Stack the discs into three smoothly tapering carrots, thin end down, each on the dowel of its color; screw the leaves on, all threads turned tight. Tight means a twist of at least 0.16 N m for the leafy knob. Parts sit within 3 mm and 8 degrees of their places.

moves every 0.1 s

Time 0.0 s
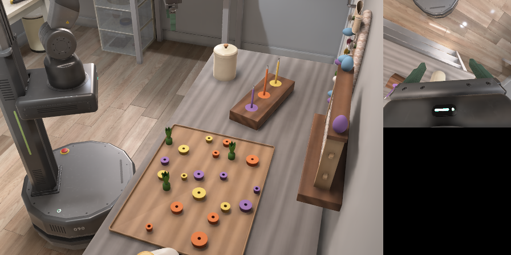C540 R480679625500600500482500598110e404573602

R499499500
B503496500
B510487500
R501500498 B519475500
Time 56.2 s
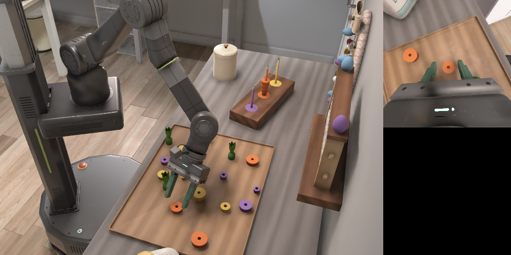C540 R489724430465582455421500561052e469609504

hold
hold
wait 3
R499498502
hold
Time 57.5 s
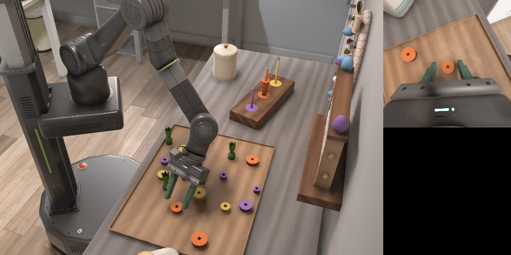C540 R489726430465582455421500561052e470610504

R499515500
R500513500
R500508501
R499503501
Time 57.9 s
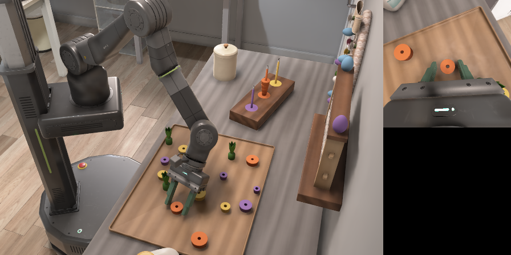C540 R489732430465582455421500561052e472614502

hold
hold
R499499501500501500460
R499499501500501500460
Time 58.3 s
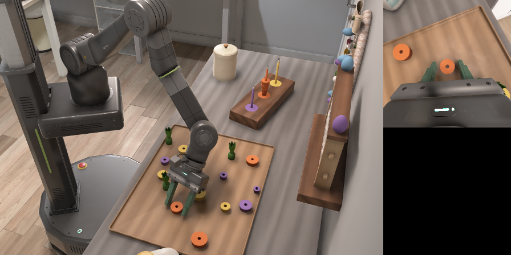C540 R488732430465582455421500561052e472614502

R500499501500500500460
hold
hold
R499500500500500500462
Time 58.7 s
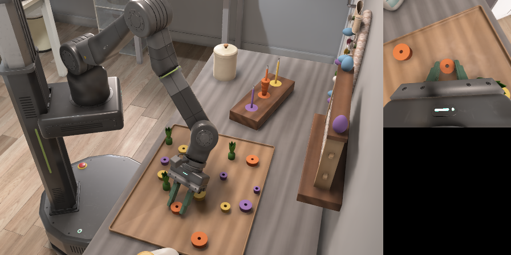C540 R489732430465582455421500561035e472614502

hold
hold
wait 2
R499489501
R500477502
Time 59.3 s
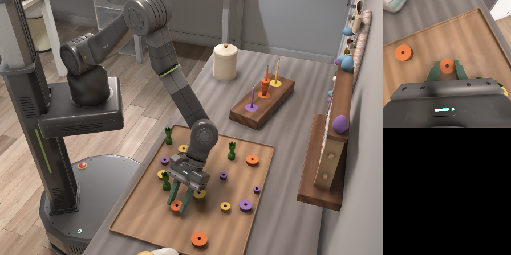C540 R489729430464582455421499561035e471613502

R503466507500498499500
R508462514500495499500
R516468526500491500500
R523478537500487501500
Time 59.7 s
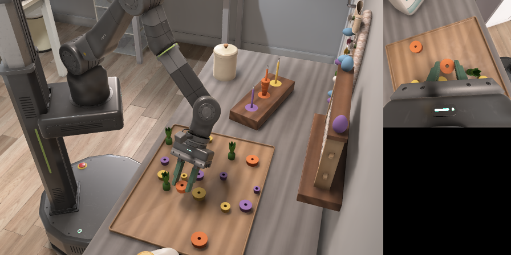C540 R494715439470582451415500553035e468603511

R526483543499485500500
R527486544500485500500
R527487544501485500500
R527487544500485500500
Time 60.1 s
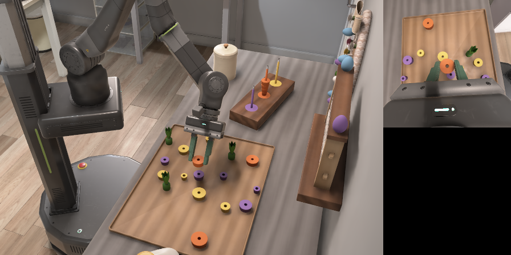C540 R507709458482582445405500531035e467595525

R527487545500485500500
R528487545501485500500
R528487544501485499500
R527487544500484499500
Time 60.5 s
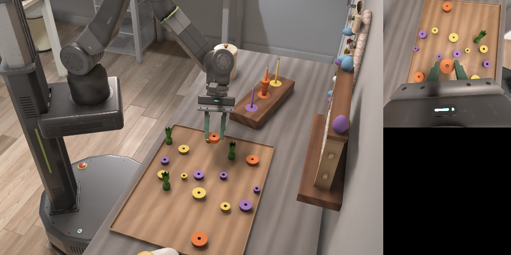C540 R519703478495582443400500508035e466590538

R527486545500484500500
R527486545500485500500
R527487545500485500500
R527487545501484500500
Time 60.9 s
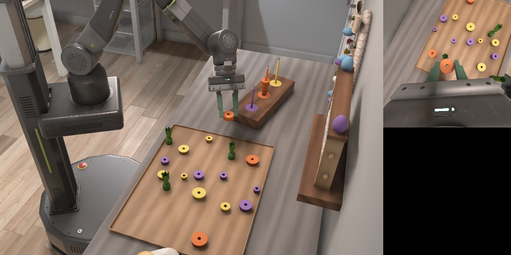C540 R532698498509582443401499484035e464587549

R528486545501484499500
R528486545500485499500
R528487545500485500500
R527487545500484500500
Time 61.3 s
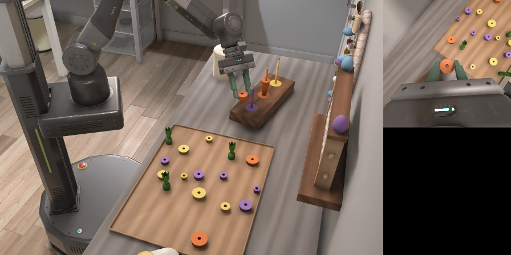C540 R545692518522582447408500461035e463585559

R527487545500484500500
R528486545501484500500
R528486545501484500500
R528487545500484499500
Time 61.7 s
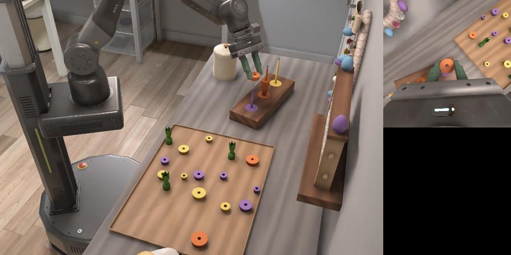C540 R557686538534582454420500440035e463585566

R528487546500484499500
R527489545500485500500
R523496539500487500500
R519503531501489500500
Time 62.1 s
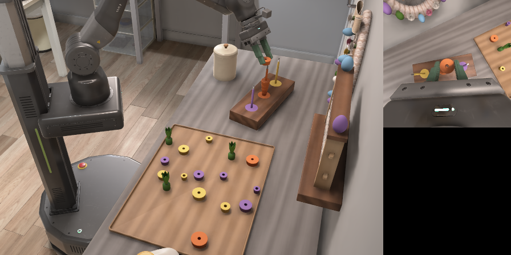C540 R568683557543582462435499424035e465587573

R512509519501493500500
R505511508500497499500
R501506503500499499500
hold
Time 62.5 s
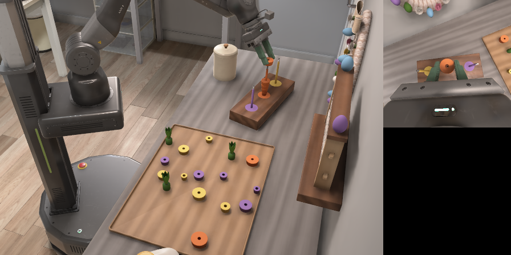C540 R571687561545582465438500421035e468590575

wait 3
R499500499
R498500498
hold
hold
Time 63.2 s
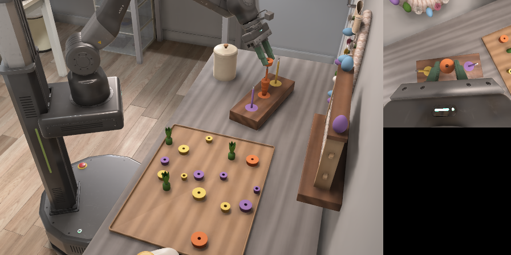C540 R571687560545582465438500421035e468590575

hold
R500501500
R501503500
R500506500
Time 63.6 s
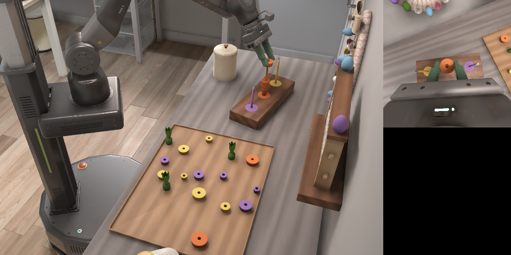C540 R571688561545582465438500421035e468590575

R499508500
R499511500
R499514500
R499520500
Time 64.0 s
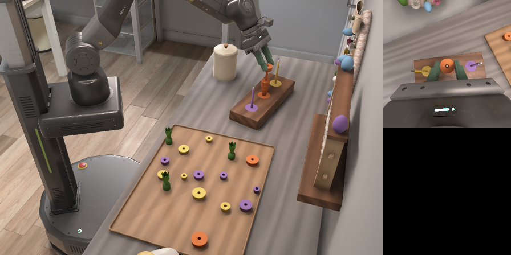C540 R571694561545582465438500421035e470592575

R499525500
R499522500
R499516500
R499509500
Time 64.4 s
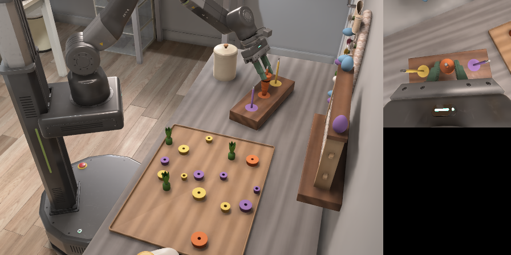C540 R571703561545582465438500421035e475596576

R499506500500499500522
hold
R499500499500500500500
hold
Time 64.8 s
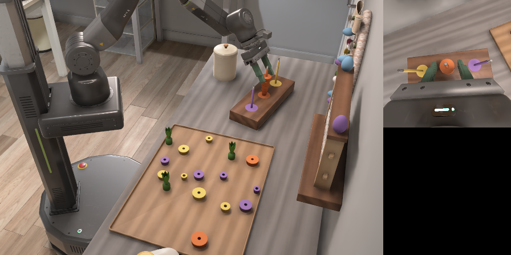C540 R571705561545582465439500421057e476597576

hold
hold
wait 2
R499489500
R499476499
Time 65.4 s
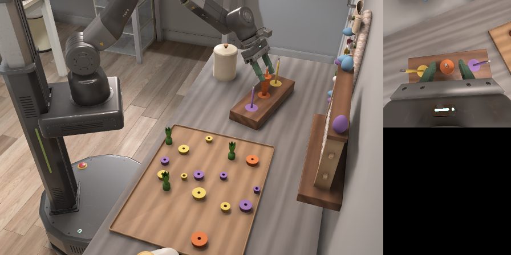C540 R571701560545582465439500421057e475596576

R498465496500502500500
R497460491500505500500
R494472481500511500500
R491488470500516500500
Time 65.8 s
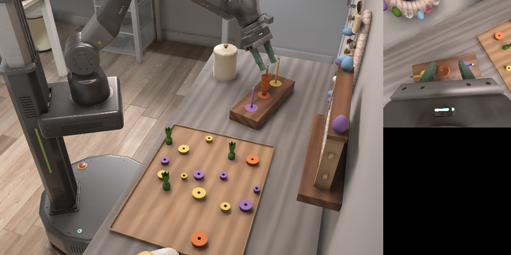C540 R569688554541582460430500429057e469591574

R491501465500518500500
R490508466500519500500
R490512466500519500500
R490513466499518500500
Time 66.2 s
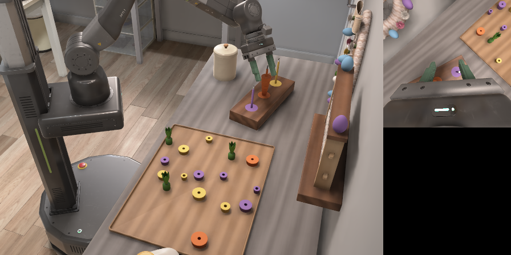C540 R566692539528582450412500452057e473593570

R490512466499518500500
R490512467500519500500
R490512467500519500500
R489513466500518500500
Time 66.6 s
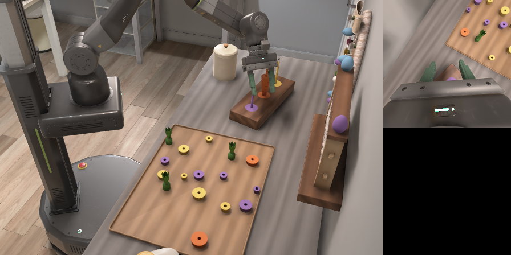C540 R562698524512582444402500478057e479598565

R489513467500518500500
R489513467499519500500
R491512467499518500500
R490512467500518500500
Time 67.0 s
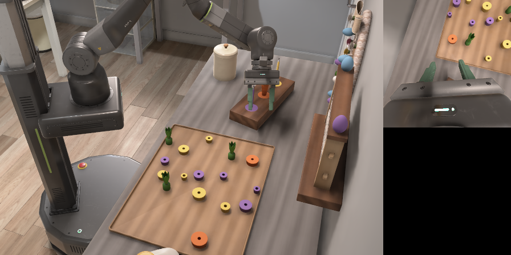C540 R558704509496582443400500507057e485604558

R489512467500519500500
R490512468500518500500
R490513468500518500500
R490513468499518500500
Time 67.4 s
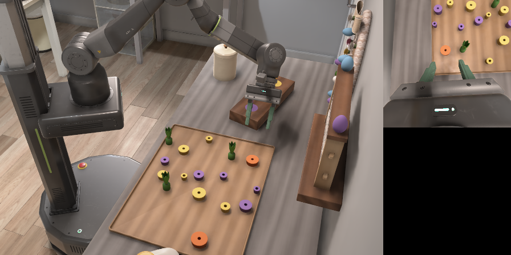C540 R553710494480582446406500535057e490612549

R490513468499518500500
R490515469500518499500
R491519473500515499500
R493522479500512500500
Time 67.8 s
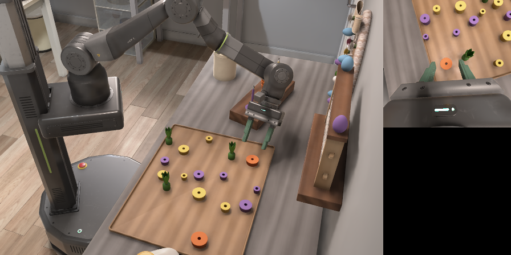C540 R550718481467582453418500557057e495622539

R496520488500508500500
R498515494
R498507499499501500500
hold
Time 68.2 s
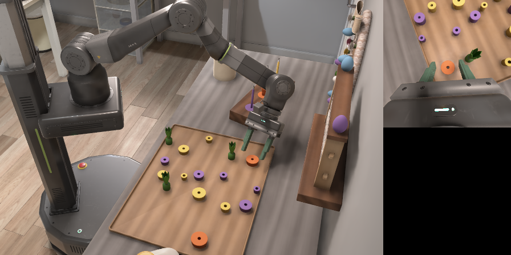C540 R549724478465582455421500562057e498628536

hold
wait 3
R500499502
hold
R499499501
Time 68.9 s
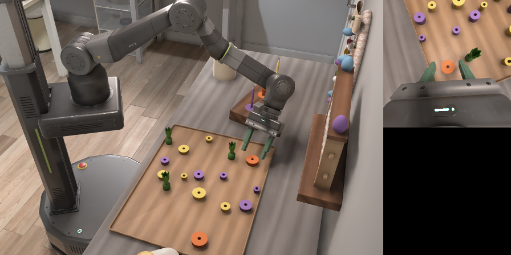C540 R549724479465582455421500561057e498628536

hold
hold
R499503500
R498508500
R498513500
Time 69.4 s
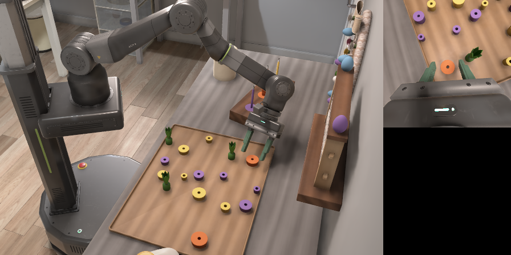C540 R549726478465582455421500562057e499629536

R499515500
R499512500
R499507501
R499504501
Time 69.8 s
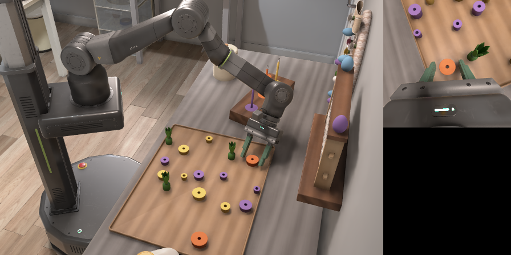C540 R549732478465582455421500562057e500632536

hold
hold
R499498501500500500460
R499498501500500500460
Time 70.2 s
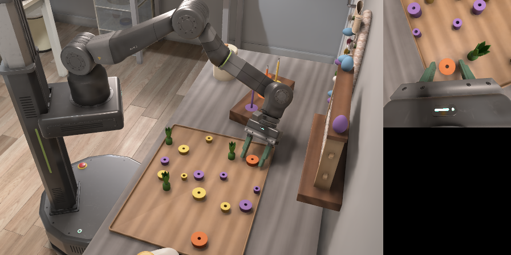C540 R549732478465582455421500562057e500632536

R499499501500500500460
R499499500
R499499500500500500460
R499499501500500500490
R499499501500500500490
R499499501500500500490
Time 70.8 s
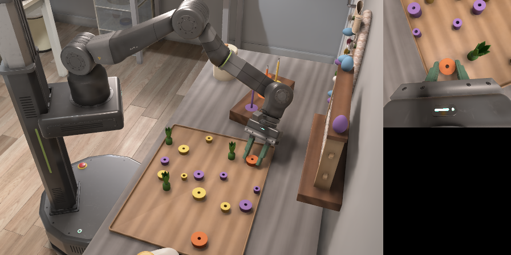C540 R549732478464582455421500561039e500633536

hold
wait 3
R499488501
R499476502500499499500
R501466507500496499500
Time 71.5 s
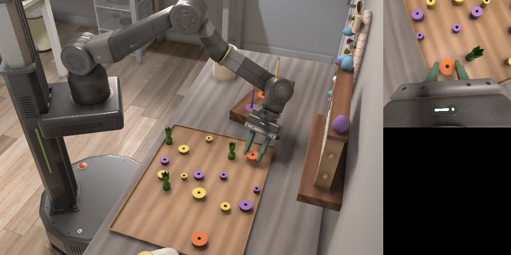C540 R549725479466582454420500560039e499629536

R503461513500493500500
R505466522500489501500
R507474529500485500500
R508480532500482500500
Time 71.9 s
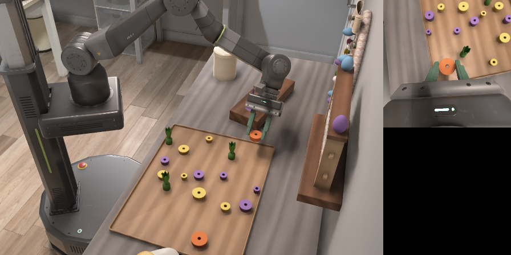C540 R552712489475582448410500544039e493617544

R508483532500482500500
R508484532500482500500
R508484533500482500500
R508485533500482499500
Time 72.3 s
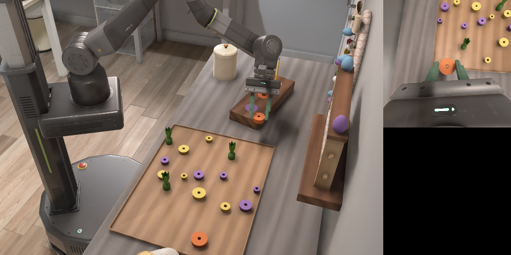C540 R556705504490582443401500517039e488608553

R508485533500482499500
R508484532500482500500
R508485533500483500500
R508485533500483500500
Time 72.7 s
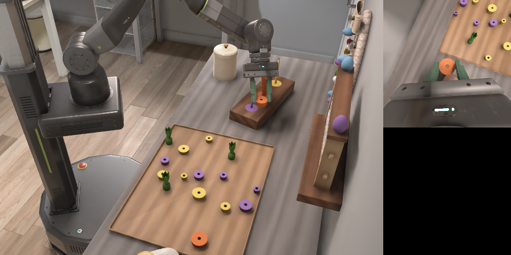C540 R560699518506582443401500490039e482601561

R508484533500482500500
R508484532501482500500
R508485532501482500500
R508485533500482500500
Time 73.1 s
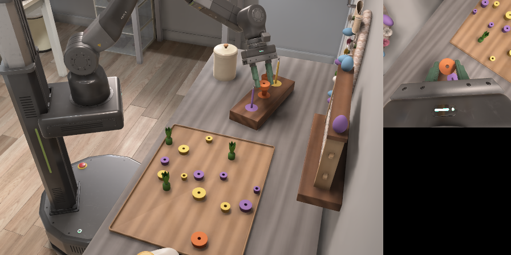C540 R564692533521582447407500462039e475595567

R508485533500482500500
R508485533500482500500
R508485532500483499500
R508485532500483499500
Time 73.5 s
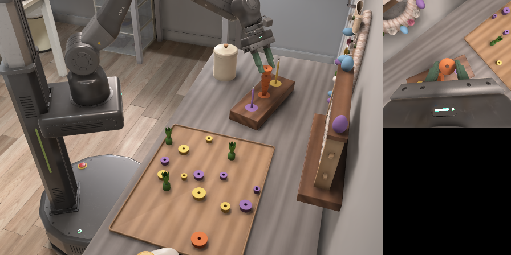C540 R567687546534582453419500442039e470591571

R508487532501482500500
R506493529501484500500
R505501524500487500500
R504507516500491500500
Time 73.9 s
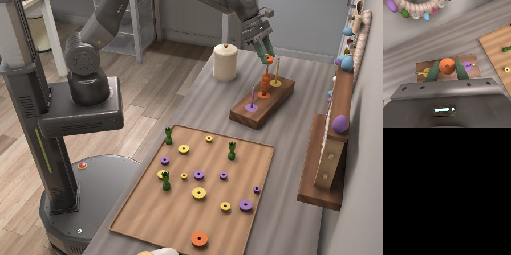C540 R571684559544582463436500423039e467589574

R502510509500495500500
R500507503
hold
hold
hold
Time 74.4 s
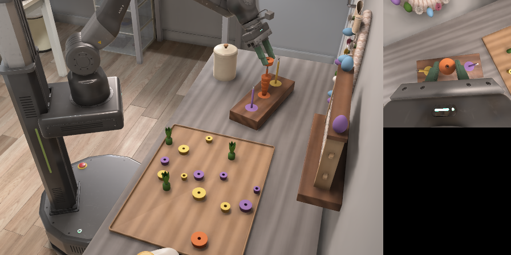C540 R571687561545582465439500421039e468590575

hold
hold
hold
R499500499
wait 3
R499500500
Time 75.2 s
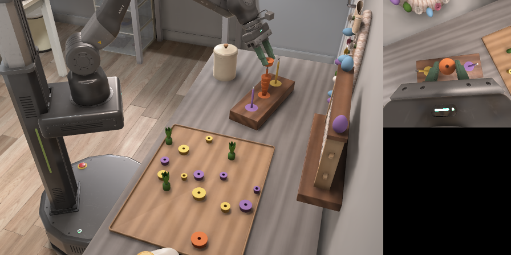C540 R571687561545582465439500421039e468590575

R500501500
R500504499
R499506499
R499508500
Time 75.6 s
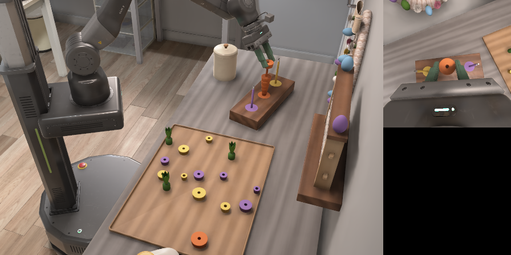C540 R571690560545582464439500421039e469591575

R499510500
R499515500
R499519500
R499518500
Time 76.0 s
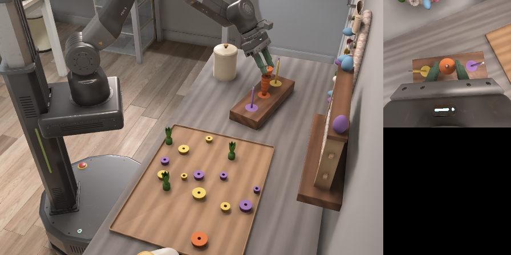C540 R571697561545582465439500421039e472593575

R499512499
R499507500
R499504500500500500522
hold
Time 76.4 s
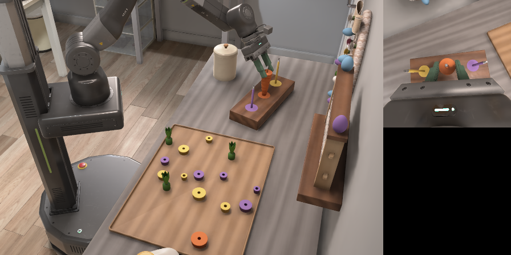C540 R571700561545582465439500421039e474595576

hold
hold
hold
hold
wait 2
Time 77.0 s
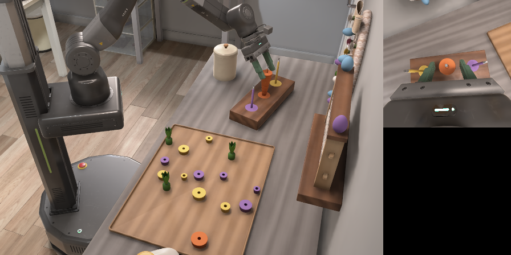C540 R571700561545582465439500421061e474595576

R499489499
R499478499
R497467496
R494463490500502500500
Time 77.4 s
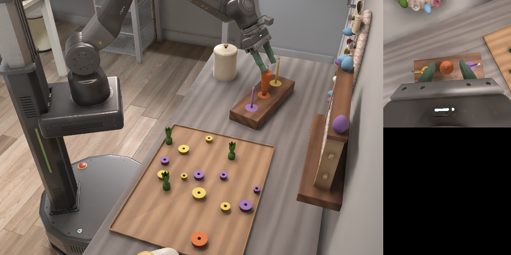C540 R571689559545582464438500421061e470591575

R488472475500505500500
R483487460500508500500
R480499452500509500500
R479507451500509500500
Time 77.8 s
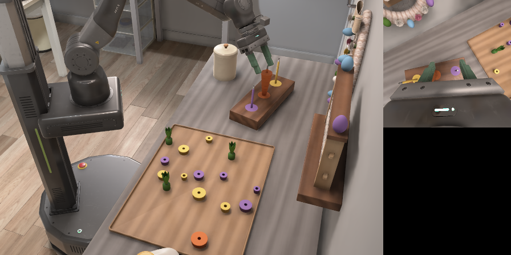C540 R563685541541582460430500429061e464586568

R478510451500510500500
R478510452500510500500
R479510452500509500500
R479510452500509500500
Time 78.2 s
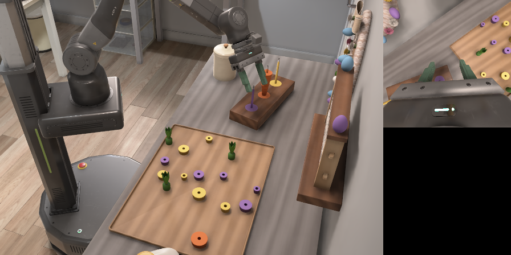C540 R554690520534582455420500440061e463585559

R479510452499509500500
R479510452499509500500
R478511452500510500500
R479510453500510500500
